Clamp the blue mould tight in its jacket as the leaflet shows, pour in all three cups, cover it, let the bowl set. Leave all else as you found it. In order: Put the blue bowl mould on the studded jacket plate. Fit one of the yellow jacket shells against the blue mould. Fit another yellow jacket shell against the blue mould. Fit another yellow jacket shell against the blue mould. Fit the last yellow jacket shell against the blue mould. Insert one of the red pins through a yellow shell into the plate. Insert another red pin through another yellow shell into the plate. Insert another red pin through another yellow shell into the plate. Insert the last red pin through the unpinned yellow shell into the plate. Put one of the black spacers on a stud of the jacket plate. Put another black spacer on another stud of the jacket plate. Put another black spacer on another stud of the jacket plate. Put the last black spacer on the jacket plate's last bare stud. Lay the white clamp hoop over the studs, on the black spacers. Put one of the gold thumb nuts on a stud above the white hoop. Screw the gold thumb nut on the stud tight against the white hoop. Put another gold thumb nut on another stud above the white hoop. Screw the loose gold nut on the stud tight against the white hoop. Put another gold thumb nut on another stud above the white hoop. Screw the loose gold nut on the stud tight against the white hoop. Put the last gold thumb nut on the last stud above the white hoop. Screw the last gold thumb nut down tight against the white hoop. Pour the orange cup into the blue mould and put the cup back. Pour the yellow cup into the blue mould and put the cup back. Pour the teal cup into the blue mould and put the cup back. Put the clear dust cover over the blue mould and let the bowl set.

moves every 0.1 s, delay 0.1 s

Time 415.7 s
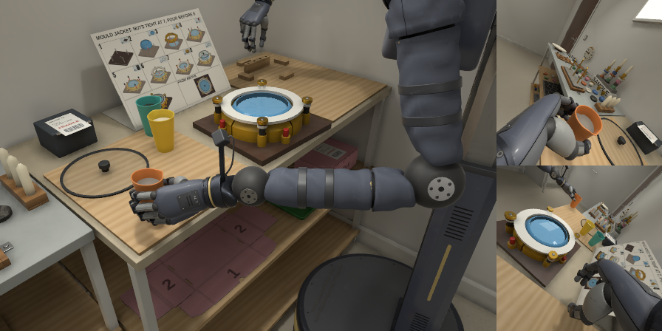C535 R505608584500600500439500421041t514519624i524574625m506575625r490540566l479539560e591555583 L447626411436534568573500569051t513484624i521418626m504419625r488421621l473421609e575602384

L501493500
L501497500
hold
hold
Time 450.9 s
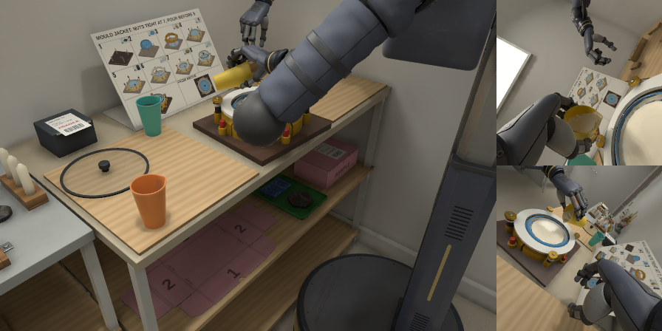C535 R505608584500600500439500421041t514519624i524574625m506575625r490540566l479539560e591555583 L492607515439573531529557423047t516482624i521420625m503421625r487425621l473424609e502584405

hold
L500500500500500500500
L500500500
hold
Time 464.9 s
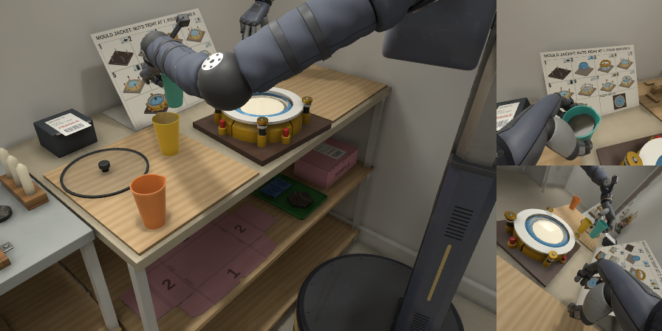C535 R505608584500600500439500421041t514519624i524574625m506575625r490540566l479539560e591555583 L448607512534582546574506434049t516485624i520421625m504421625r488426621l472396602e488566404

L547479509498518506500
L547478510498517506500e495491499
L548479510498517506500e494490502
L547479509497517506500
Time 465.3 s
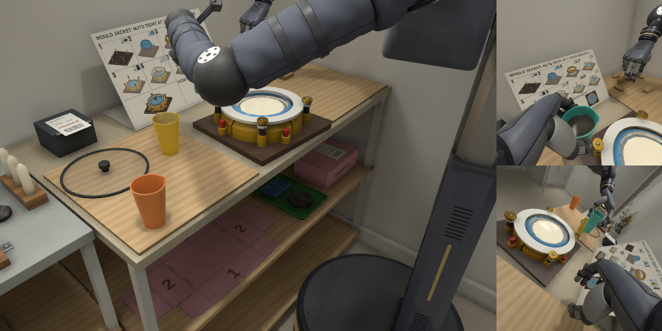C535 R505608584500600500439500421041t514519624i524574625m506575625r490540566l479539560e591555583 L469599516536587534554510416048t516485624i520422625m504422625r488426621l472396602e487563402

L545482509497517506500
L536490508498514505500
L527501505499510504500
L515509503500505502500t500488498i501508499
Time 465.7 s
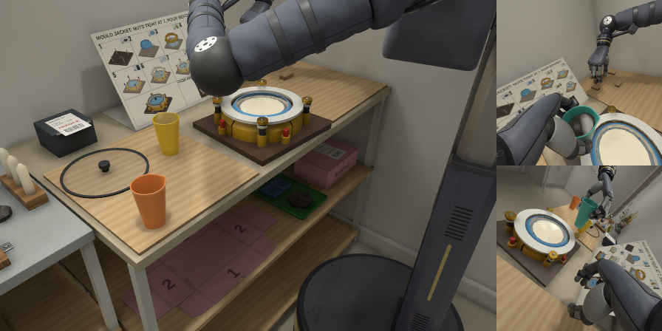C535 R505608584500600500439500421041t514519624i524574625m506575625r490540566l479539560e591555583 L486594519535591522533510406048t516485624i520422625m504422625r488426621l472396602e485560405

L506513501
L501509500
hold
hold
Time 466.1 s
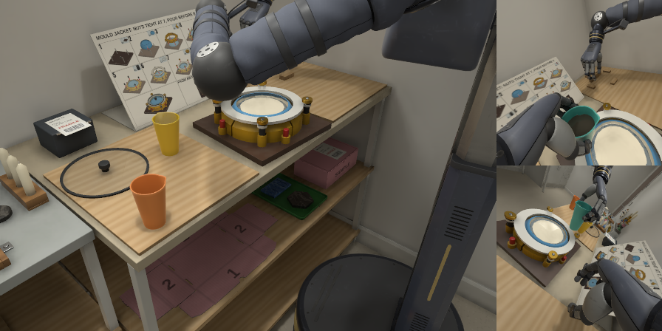C535 R505608584500600500439500421041t514519624i524574625m506575625r490540566l479539560e592555583 L489598519534591521530511405048t515484624i521422625m504422626r488426621l472396602e486562406

hold
hold
L500498499500500507500
L500497499500500514500
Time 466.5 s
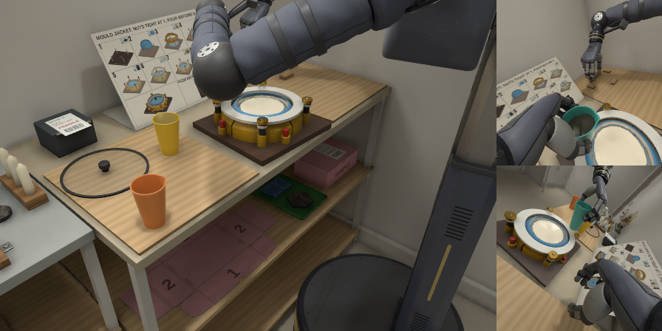C535 R505608584500600500439500421041t514519624i524574625m506575625r490540566l479539560e592555583 L489598519533592521530511405047t515484624i521422625m504422626r488426621l472396602e486562406

L501497499500500516500
L502498500500500516500
L502499500500500516500
L502500500501500516500t501487498i499510499m500505499
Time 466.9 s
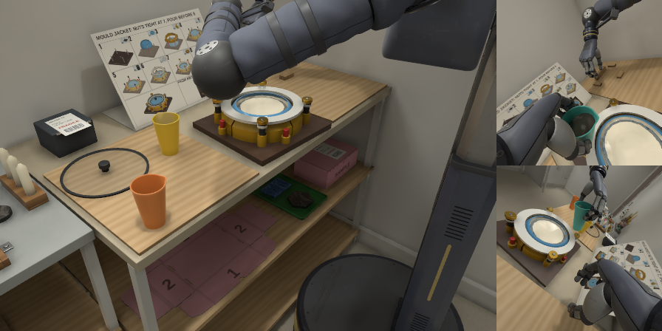C535 R505608584500600500439500421041t514519624i524574625m506575625r490540566l479539560e592555583 L488598519510597521527518405047t515484624i521422625m504422626r488426621l472396602e486562406

L502501499501500516500
L503501499500500516500
L504502500500501516500
L505503500500501517500
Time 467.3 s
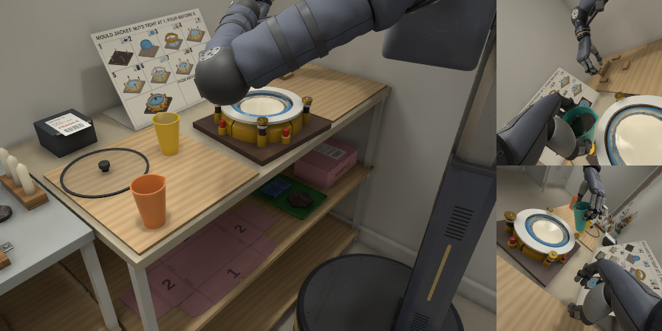C535 R505608584500600500439500421041t514519624i524574625m506575625r490540566l479539560e591555583 L488599519490597522522524406047t515484624i521423625m504423625r488426621l472396602e487564406

L504504500501500517500
L504505500501500516500e506509502
L505506499500500516500e506509503
L506506499500500516500e507512503
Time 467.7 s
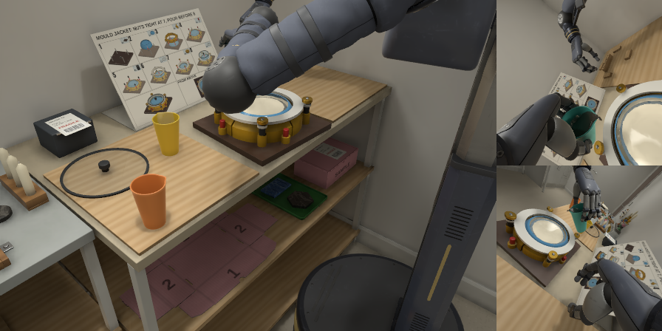C535 R505608584500600500439500421041t514519624i524574625m506575625r490540566l479539560e592555583 L489601519464590523514530406047t516484624i521423625m504423625r488426621l472396602e490568407

L506507500500500516500e509514503
L506507500501500517500e509513503
L507508500501500517500
L507509499500500516500
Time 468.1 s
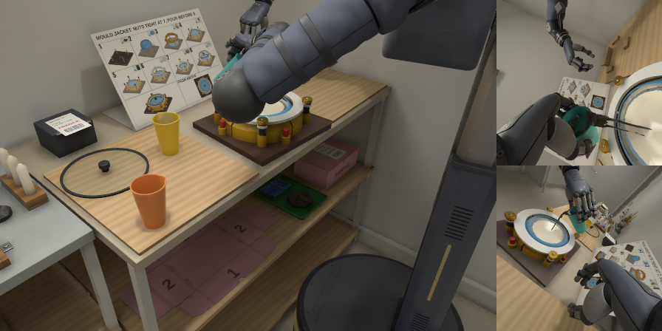C535 R505608584500600500439500421041t514519624i524574625m506575625r490540566l479539560e591555583 L491604519443579524507533406046t516484624i521423625m504423625r488426621l472396602e493574408

L506509499500500516500
L507509499500500517500
L508506500501500517500
L507503500501500516500
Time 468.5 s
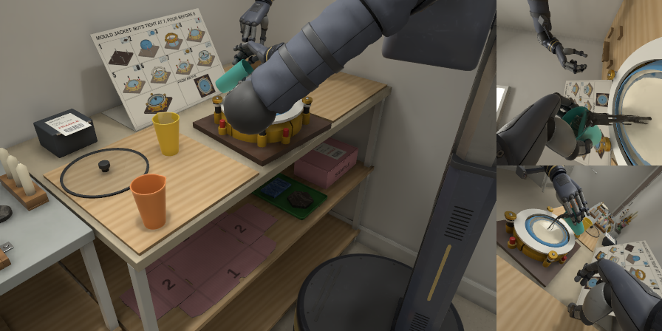C535 R505608584500600500439500421041t514519624i524574625m506575625r490540566l479539560e592555583 L493608519426563524498534406046t516484624i521423625m504423625r488426621l472396602e498580409

L507500500500500516500
L508498499500500517500
L508498499501500517500e505505505
L508499500501500515500
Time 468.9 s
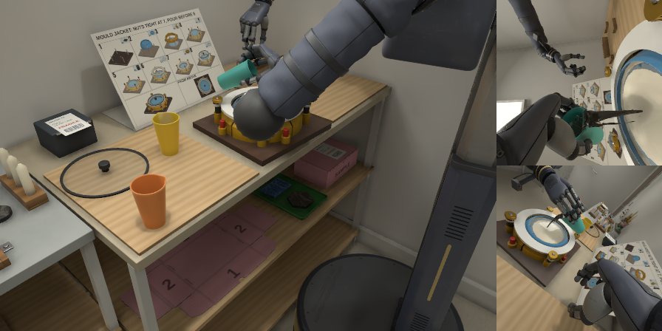C535 R505608584500600500439500421041t514519624i524574625m506575625r490540566l479539560e592555583 L496607519413542525490533406046t516484624i521423625m504423625r488426621l472396602e502584411

L506498500500500512500
L504499499500500509500
L502500499500500505500
L501500500500500503500
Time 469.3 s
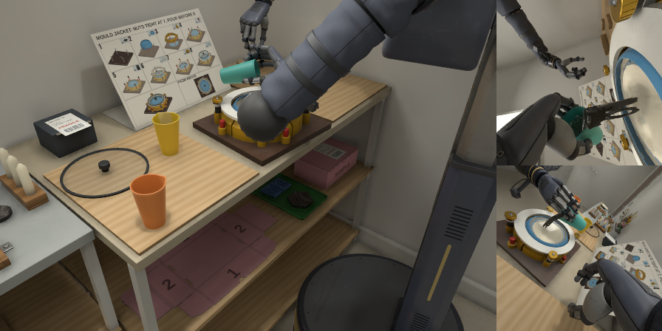C535 R505608584500600500439500421041t514519624i524574625m506575625r490540566l479539560e592555583 L498606519407527525485532407046t516484624i521423625m504423625r488426621l472396602e504586412

L501499500500500502500
L501499500500500502500
L501499500500500502500
L501500500500500502500
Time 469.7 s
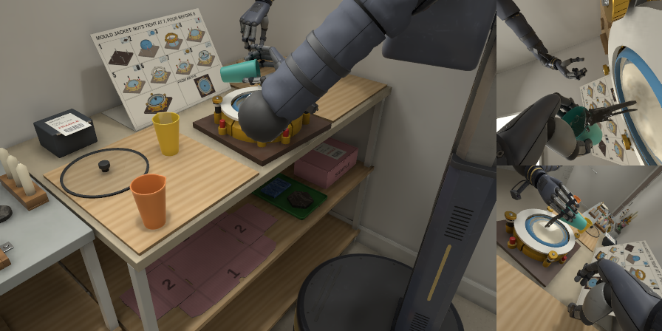C535 R505608584500600500439500421041t514519624i524574625m506575625r490540566l479539560e592555583 L498606519406524525484531407046t516484624i521423625m504423625r488426621l472396602e504586413

L501500500500500502500
L501500500500500502500
L501500499
L501500499500500502500
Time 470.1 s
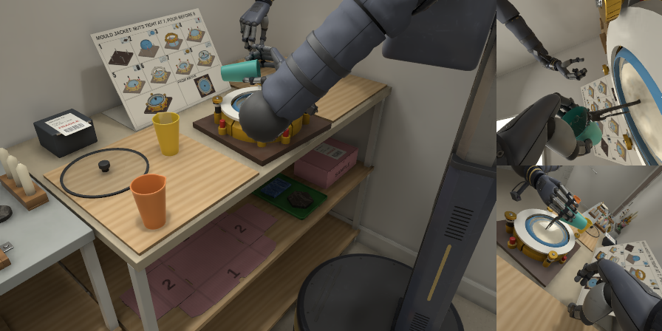C535 R505608584500600500439500421041t514519624i524574625m506575625r490540566l479539560e592555583 L498606519406522525483531407046t516484624i521423625m504423625r488426621l472396602e505587413

hold
hold
hold
hold
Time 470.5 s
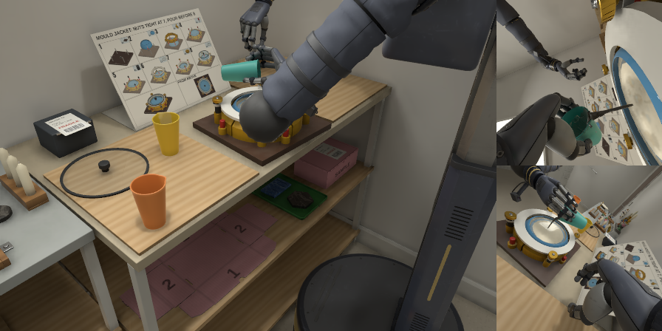C535 R505608584500600500439500421041t514519624i524574625m506575625r490540566l479539560e592555583 L498606519405520525482531407046t516484624i521423625m504423625r488426621l472396602e505587413

hold
hold
hold
hold
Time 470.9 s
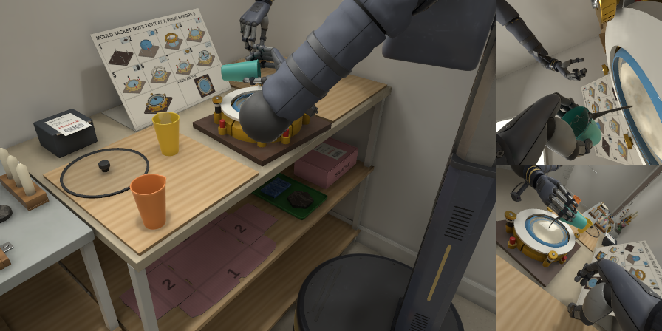C535 R505608584500600500439500421041t514519624i524574625m506575625r490540566l479539560e592555583 L498606519405520525482531407046t516484624i521423625m504423625r488426621l472396602e505587413

hold
hold
hold
hold
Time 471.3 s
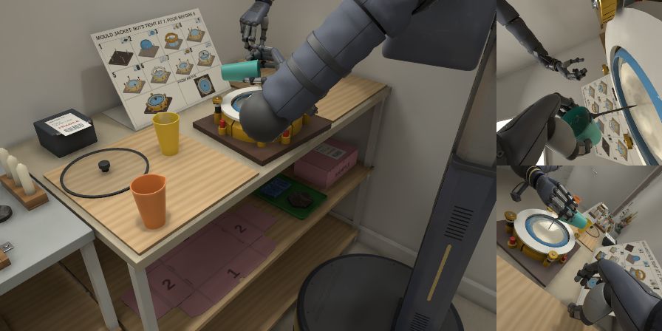C535 R505608584500600500439500421041t514519624i524574625m506575625r490540566l479539560e592555583 L498606519405520525482531407046t516484624i521423625m504423625r488426621l472396602e505587413

hold
hold
hold
hold
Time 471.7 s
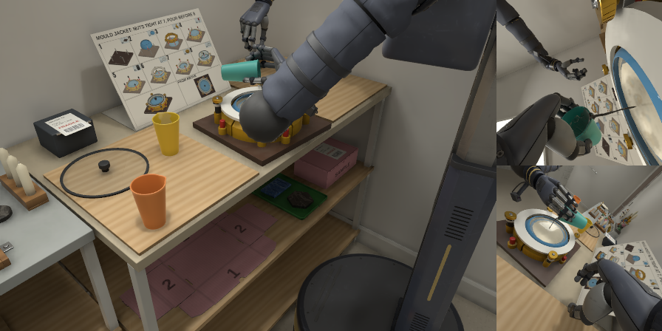C535 R505608584500600500439500421041t514519624i524574625m506575625r490540566l479539560e592555583 L498606519405520525482531407046t516484624i521423625m504423625r488426621l472396602e505587413

hold
hold
hold
hold
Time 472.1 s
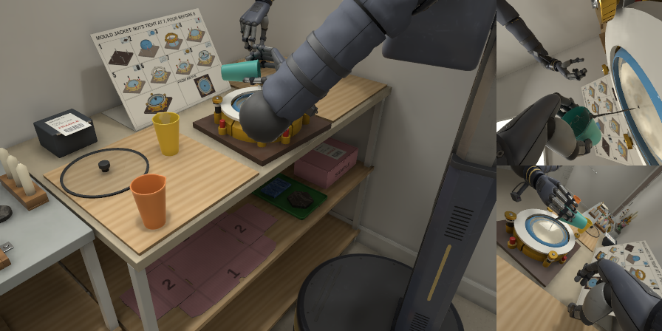C535 R505608584500600500439500421041t514519624i524574625m506575625r490540566l479539560e592555583 L498606519405520525482531407046t516484624i521423625m504423625r488426621l472396602e505587413

hold
hold
hold
hold
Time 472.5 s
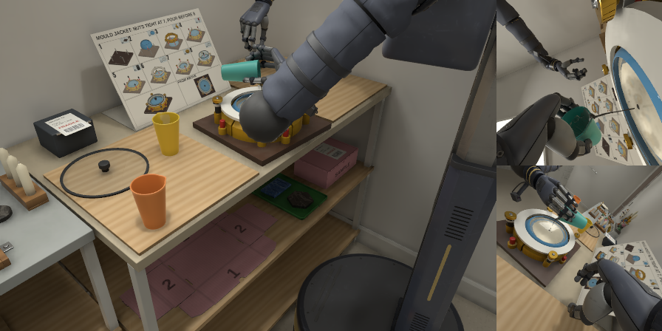C535 R505608584500600500439500421041t514519624i524574625m506575625r490540566l479539560e592555583 L498606519405520525482531407046t516484624i521423625m504423625r488426621l472396602e505587413

hold
hold
hold
hold
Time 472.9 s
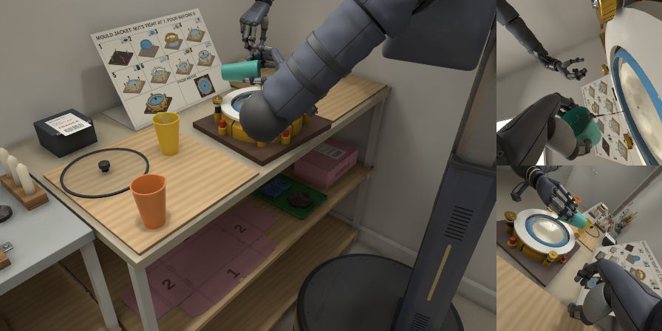C535 R505608584500600500439500421041t514519624i524574625m506575625r490540566l479539560e592555583 L498606519405520525482531407046t516484624i521423625m504423625r488426621l472396602e505587413

hold
hold
hold
hold
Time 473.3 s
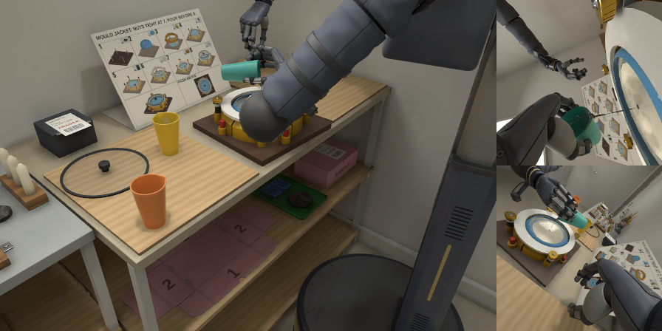C535 R505608584500600500439500421041t514519624i524574625m506575625r490540566l479539560e592555583 L498606519405520525482531407046t516484624i521423625m504423625r488426621l472396602e505587413

hold
hold
hold
hold
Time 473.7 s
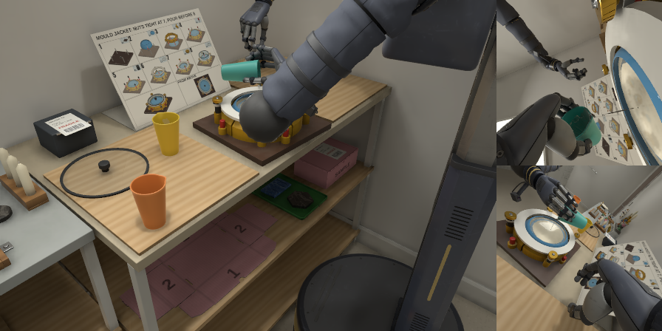C535 R505608584500600500439500421041t514519624i524574625m506575625r490540566l479539560e592555583 L498606519405520525482531407046t516484624i521423625m504423625r488426621l472396602e505587413

hold
hold
hold
hold
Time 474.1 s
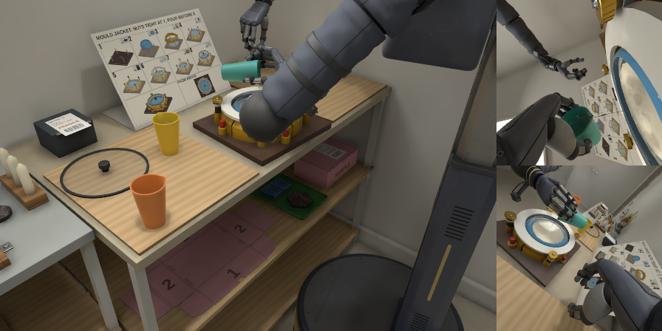C535 R505608584500600500439500421041t514519624i524574625m506575625r490540566l479539560e592555583 L498606519405520525482531407046t516484624i521423625m504423625r488426621l472396602e505587413

hold
hold
hold
hold
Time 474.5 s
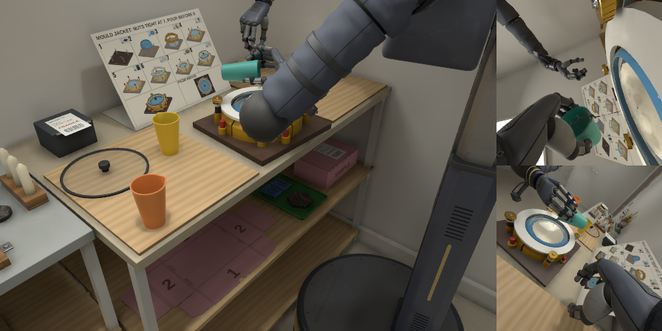C535 R505608584500600500439500421041t514519624i524574625m506575625r490540566l479539560e592555583 L498606519405520525482531407046t516484624i521423625m504423625r488426621l472396602e505587413

hold
hold
hold
hold
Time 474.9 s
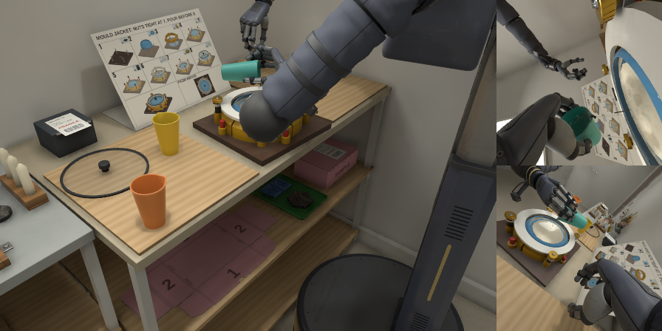C535 R505608584500600500439500421041t514519624i524574625m506575625r490540566l479539560e592555583 L498606519405520525482531407046t516484624i521423625m504423625r488426621l472396602e505587413

hold
hold
hold
hold
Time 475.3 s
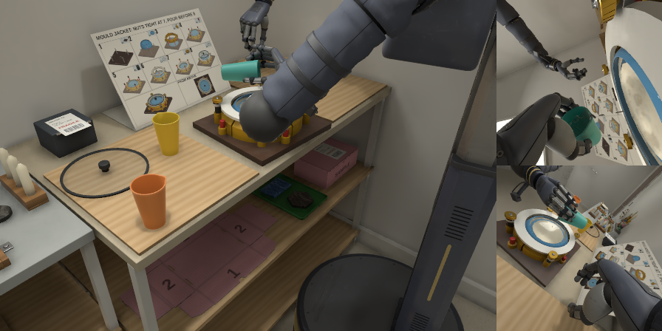C535 R505608584500600500439500421041t514519624i524574625m506575625r490540566l479539560e592555583 L498606519405520525482531407046t516484624i521423625m504423625r488426621l472396602e505587413

hold
hold
hold
hold
